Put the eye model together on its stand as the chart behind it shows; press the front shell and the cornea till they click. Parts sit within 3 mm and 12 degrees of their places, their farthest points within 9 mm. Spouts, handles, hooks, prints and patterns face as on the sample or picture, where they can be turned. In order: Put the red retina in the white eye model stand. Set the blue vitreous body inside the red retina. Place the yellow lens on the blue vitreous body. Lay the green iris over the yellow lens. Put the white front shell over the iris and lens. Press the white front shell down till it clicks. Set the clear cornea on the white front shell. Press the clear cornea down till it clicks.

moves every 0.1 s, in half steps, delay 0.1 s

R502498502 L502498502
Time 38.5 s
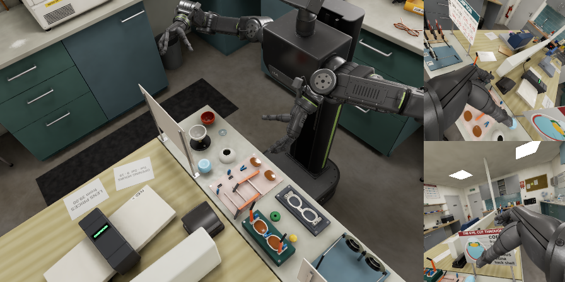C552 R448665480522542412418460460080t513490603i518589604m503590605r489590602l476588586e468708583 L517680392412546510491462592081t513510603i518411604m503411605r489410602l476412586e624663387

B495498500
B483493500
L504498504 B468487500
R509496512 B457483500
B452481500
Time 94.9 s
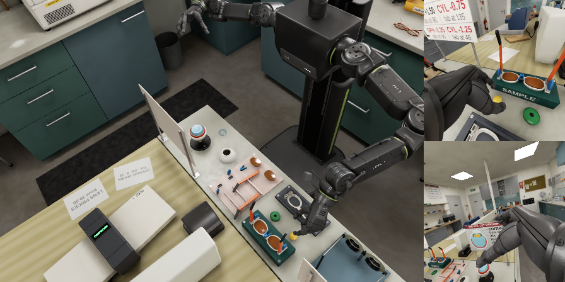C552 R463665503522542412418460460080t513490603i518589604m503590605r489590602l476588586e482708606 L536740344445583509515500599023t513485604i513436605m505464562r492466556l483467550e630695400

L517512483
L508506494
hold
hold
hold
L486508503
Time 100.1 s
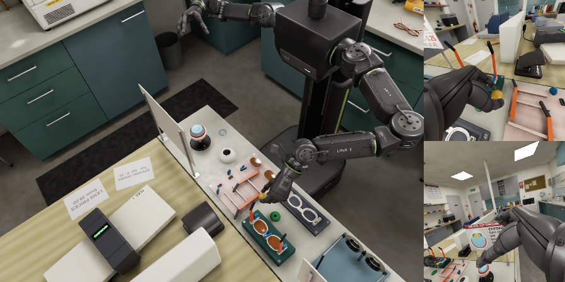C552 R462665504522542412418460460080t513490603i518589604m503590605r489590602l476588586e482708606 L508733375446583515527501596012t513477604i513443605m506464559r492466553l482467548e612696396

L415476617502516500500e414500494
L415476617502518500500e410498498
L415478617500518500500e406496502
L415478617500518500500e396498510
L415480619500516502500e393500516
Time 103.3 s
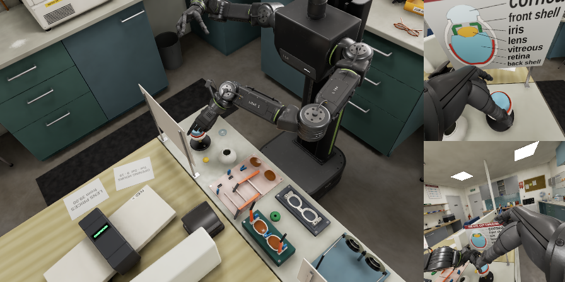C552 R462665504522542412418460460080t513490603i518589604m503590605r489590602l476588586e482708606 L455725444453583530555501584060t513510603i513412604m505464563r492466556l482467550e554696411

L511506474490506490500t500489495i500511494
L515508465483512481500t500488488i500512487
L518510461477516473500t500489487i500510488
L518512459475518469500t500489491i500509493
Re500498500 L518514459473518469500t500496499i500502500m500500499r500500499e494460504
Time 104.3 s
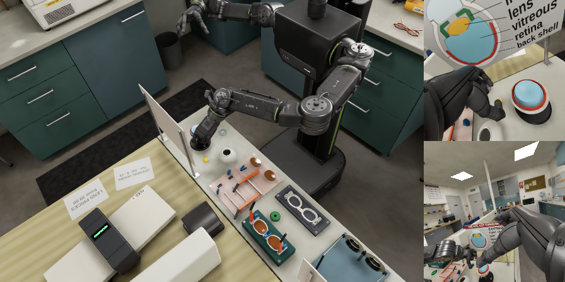C552 R462665504522542412418460460080t513490603i518589604m503590605r489590602l476588586e482708606 L462732429488599510570502571017t513482590i514440590m505464561r492466554l482467549e554684412

L513530471481512479500i499496501
L511526480
L506516488
L504508494
hold
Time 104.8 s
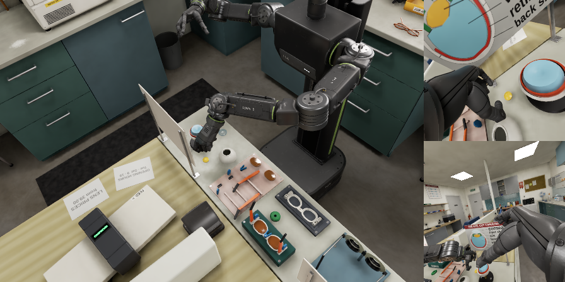C552 R462665504522542412418460460080t513490603i518589604m503590605r489590602l476588586e482707606 L464737424500600500575500567023t513485591i513436591m505464562r492466555l482467550e553683413

hold
hold
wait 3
L506500498
hold
hold
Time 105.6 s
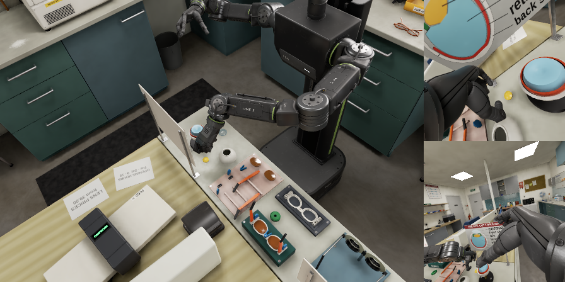C552 R462665504522542412418460460080t513490603i518589604m503590605r489590602l476588586e482708606 L464737424500600500575500567023t513485591i513436591m505464562r492466555l482467550e553684412

hold
L502498500
hold
L502500500
L500514496
L496530494
L490554490
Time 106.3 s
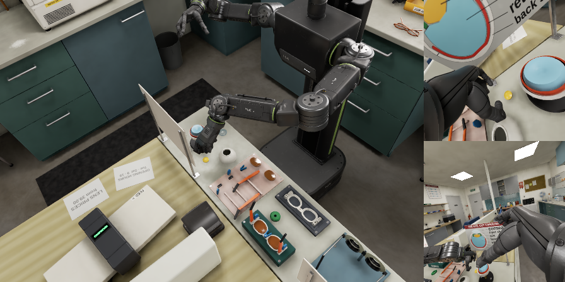C552 R462665504522542412418460460080t513490603i518589604m503590605r489590602l476588586e482707606 L464739424500600500575500567023t513485591i513436591m505464562r492466555l482467550e553685412

L487568487
L488574490e483538513
L492566492500500500500
L498552496
L502536498
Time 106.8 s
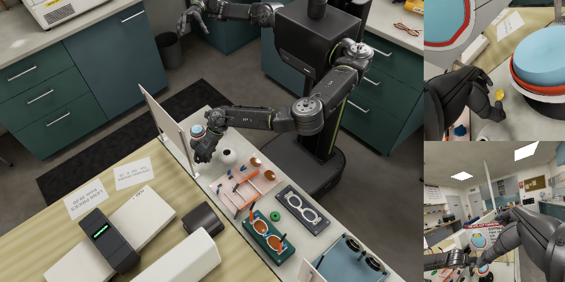C552 R462665504522542412418460460080t513490603i518589604m503590605r489590602l476588586e482708606 L461753422500600500575500567023t513485591i513436591m505464562r492466555l482467550e550692414

L502520500
hold
hold
hold
Lt501494500i501506501
Lt501488500i501511501
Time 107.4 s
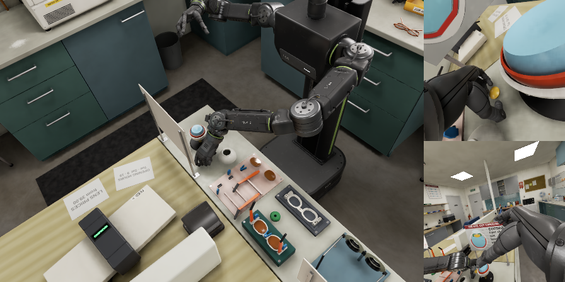C552 R462665504522542412418460460080t513490603i518589604m503590605r489590602l476588586e482708606 L461755422500600500575500567021t513484591i514437591m505464562r492466555l482467550e550693415

Li501512500
Lt501492500i501505500
Lt500504499i501501499
Lt500502498i501504498m500500498r500500498l500500498
Lm500500497l501500498
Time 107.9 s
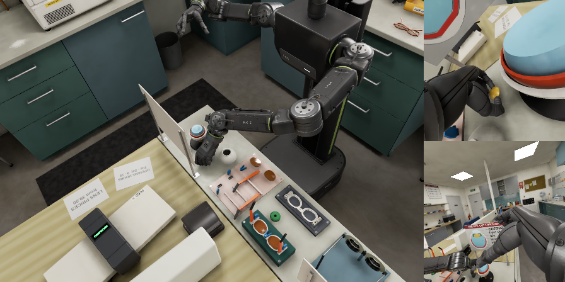C552 R462665504522542412418460460080t513490603i518589604m503590605r489590602l476588586e482708606 L461755422500600500575500567013t514479591i515445591m505464562r492466555l482467549e550693415

Lt500497499i500505499r500500497
Lt500496499m500500497l501500498
Lt500496499r500500498
Li501505499m500500497r500500498l500500498
Lr500500498l500500498
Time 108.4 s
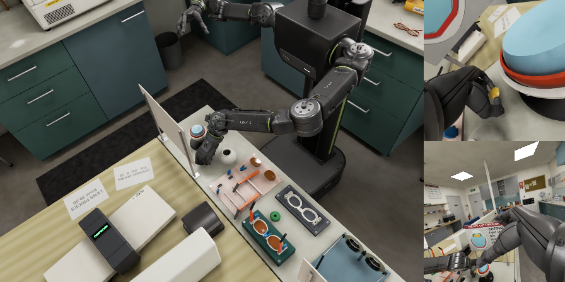C552 R462665504522542412418460460080t513490603i518589604m503590605r489590602l476588586e482708606 L461755422500600500575500567011t514478591i515446592m505463557r492467551l483467546e550693415

L502498498m500500498r500500498
L502490498
L502480500
L504462502500502500500t501498499m500499499r500499499l500499499
L502442506500508500500
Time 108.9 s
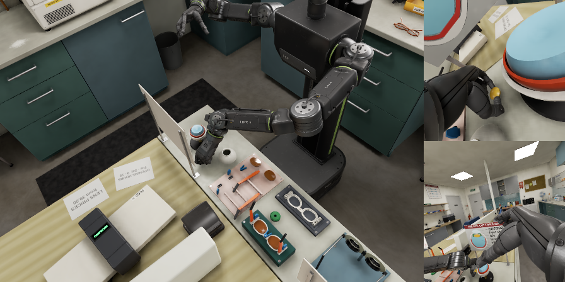C552 R462665504522542412418460460080t513490603i518589604m503590605r489590602l476588586e482708606 L461753422500600500575500566011t514478591i515446592m505463555r492466549l482467545e550692415

L499418514500520500500
L497404526500532500500e508450494
L492396544500540500500r500499499l500499500
L487400562500544500500
L483416581500546500500
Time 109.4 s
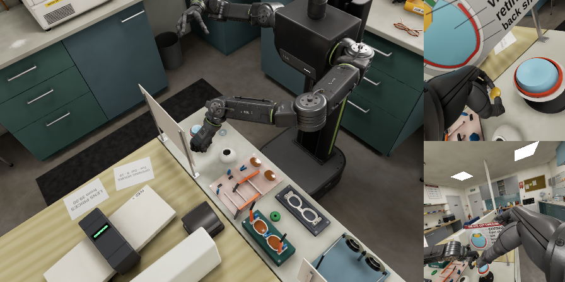C552 R462665504522542412418460460080t513490603i518589604m503590605r489590602l476588586e482708606 L459735428500600500587500550011t515478591i515446592m505463555r492465548l482465544e551683414

L480436589500544500500
L483466583500534500500
L487492568500522500500
L492506542
L497508520
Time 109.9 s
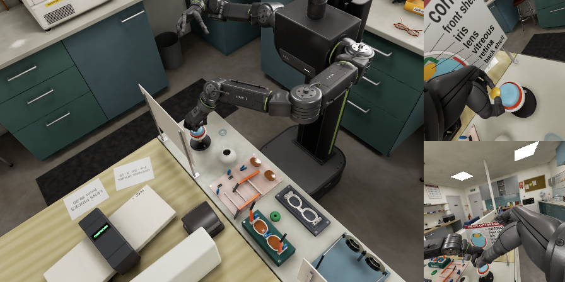C552 R462665504522542412418460460080t513490603i518589604m503590605r489590602l476588586e482707606 L455728443500600499596500530011t515478591i515446592m505463555r492465548l482465544e547681418

L502506506502502500500
Le496496504
hold
hold
hold
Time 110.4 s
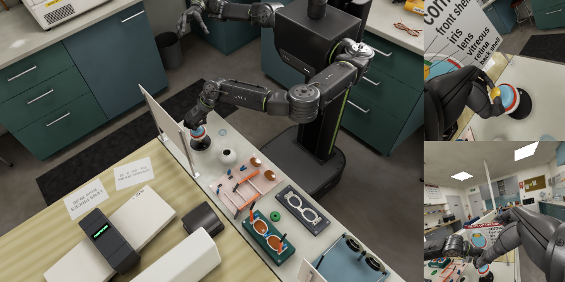C552 R462665504522542412418460460080t513490603i518589604m503590605r489590602l476588586e482707606 L455729444501600500596499529011t515478591i515446592m505463555r492465548l482465544e547680419

L502500500
L500506496
L500512496
L500516496
L502516498
L502512498
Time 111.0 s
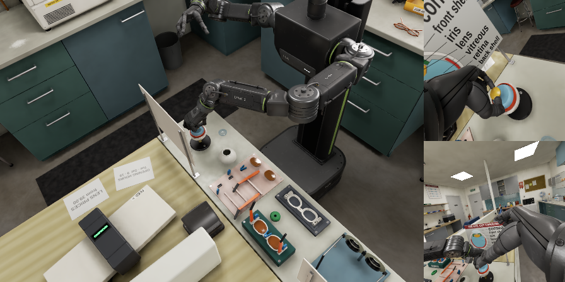C552 R462665504522542412418460460080t513490603i518589604m503590605r489590602l476588586e482707606 L455731444501600500596499529011t515478591i515446592m505463555r492465548l482465544e546682419

Lt499498499i500504498
Lt500499500i500501500
Lt500501500i500499500
Lt500502500i500499500
Lt500502500i500498500
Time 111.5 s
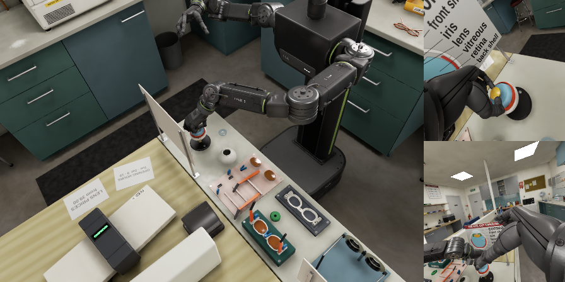C552 R462665504522542412418460460080t513490603i518589604m503590605r489590602l476588586e482707606 L455732443501600500596499529013t515479591i514444593m505463555r492465548l482465544e546682419

Lt500503500i500498500
Lt499505499i499494499m500500501r500500501l500500501
Lt499503499m500501504r500502502l500500502
Lm500500505r500501505l500502504
Lm500500505
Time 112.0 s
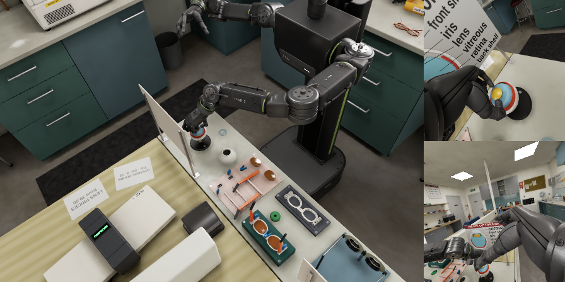C552 R462665504522542412418460460080t513490603i518589604m503590605r489590602l476588586e482707606 L455732443501600500596499529021t514484590i514438592m505463557r492466550l482465545e546682419

Lm500500504r500500503l500500501
Lr500500502l500500501
Lr500500502l501500502
hold
hold
L504484498t499505500i499494500
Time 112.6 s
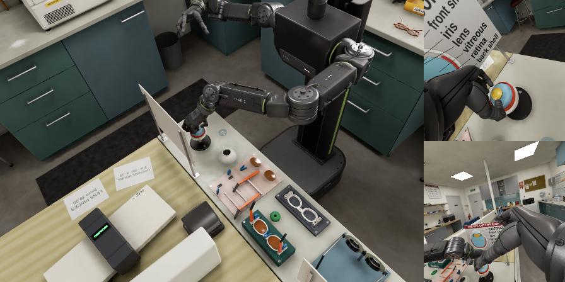C552 R462665504522542412418460460080t513490603i518589604m503590605r489590602l476588586e482707606 L455732443501600500596499529021t514484590i514438592m505463562r492466555l482467550e546682419

L510472492t498506501
L527470477500498502500t499505500
L546478458500494502500
L567490435502482502500
L581496419502472504500e575492441
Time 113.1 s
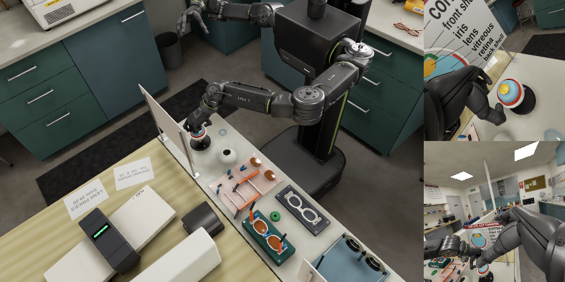C552 R462665504523542412418460460080t513490603i518589604m503590605r489590602l476588586e482707606 L460728438500600500595500532030t513490591i513432592m505463562r492466555l482467550e552680414

L588500412504460504500e578494443
L590502412504454506500e582494447
L590506414506450506500e576502455
L588506416504450506500e578504459
L588508414504450506500e573494467
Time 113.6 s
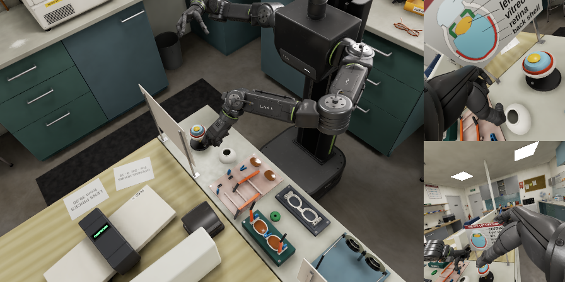C552 R462665504522542412418460460080t513490603i518589604m503590605r489590602l476588586e482708606 L477729421494600502581503559030t513490591i513432592m505463562r492466555l482467550e569680403

L588510414504450506500e571488473
L588510414506450506500e575476477
L588510416506450506500e571474483
L588510416506450506500e567468489
L588512416504448504500e567480489
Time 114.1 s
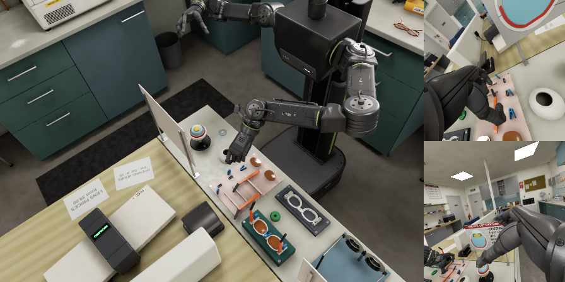C552 R462665504522542412418460460080t513490603i518589604m503590605r489590602l476588586e482708606 L494731404489599503556504583030t513490591i513432592m505463562r492466555l482467550e585676398

L586512415504448504500e565494489
L586514415504450504500e564498491
L586514417504450506500e560496495
L586514417504450506500e558498496
L586516417504450506500
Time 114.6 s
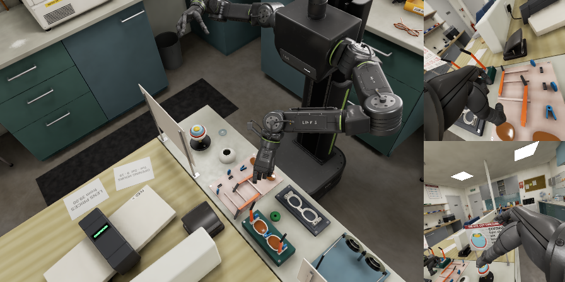C552 R462665504522542412418460460080t513490603i518589604m503590605r489590602l476588586e482708606 L511734387483599501523503597030t513490591i513432592m505463562r492466555l482467550e598674397

L586518417504450506500
L586520417504452506500
L586522417504458504500
L577524429502470502500
L562524443500482502500e540516502
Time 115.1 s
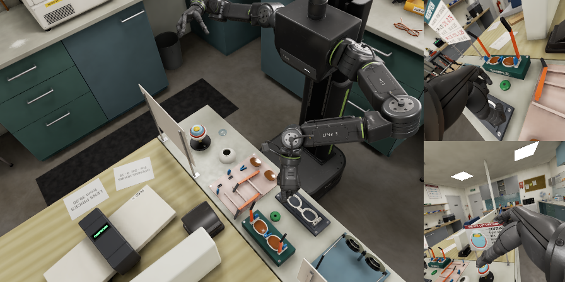C552 R462665504522542412418460460080t513490603i518589604m503590605r489590602l476588586e482708606 L528738370480598499492500600030t513490591i513432592m505463562r492466555l482467550e610679396

L540520464
L521512481500496500500
L510506492
L504502498
hold
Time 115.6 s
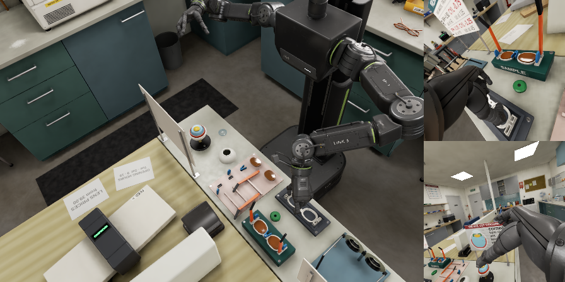C552 R462665504522542412418460460080t513490603i518589604m503590605r489590602l476588586e483708606 L534741365480598498488500599030t513490591i513432592m505463562r492466555l482467550e614680396

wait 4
L500498502
hold
L500498502
hold
hold
L488508498
L472520491
L453534484
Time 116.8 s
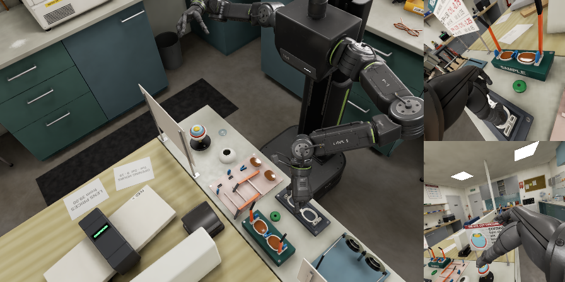C552 R463665504522542412418460460080t513490603i518589604m503590605r489590602l476588586e483708606 L532741365480598498488500599030t513490591i513432592m505463562r492466555l482467550e612680396

L439544477
L439554477
L447556482e428518499
L466550489498500502500e450512502
L484538495e470512501
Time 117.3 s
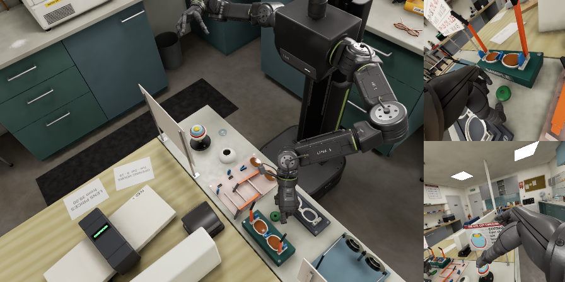C552 R462665503522542412418460460080t513490603i518589604m503590605r489590602l476588586e482708606 L521751361480598498488499599030t513490591i513432592m505463562r492466555l482467550e598683395

L498522498e488510499
Le494504500
hold
hold
hold
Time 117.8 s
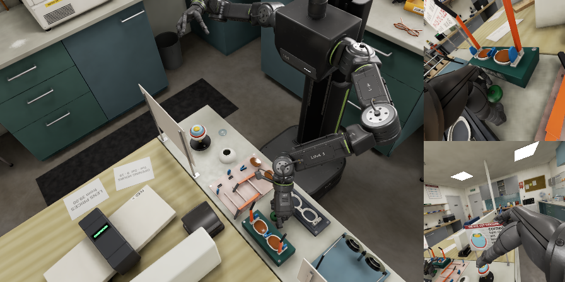C552 R463665504522542412418460460080t513490603i518589604m503590605r489590602l476588586e483708606 L520755360479598497488500599030t513490591i513432592m505463562r492466555l482467550e596684395

Lt500498500i500503500
Lt501492500i501508500
Lt501489500i501509500
Lt500497500i500502499
Lt500497499i500502498m500500497r500500497l500500498
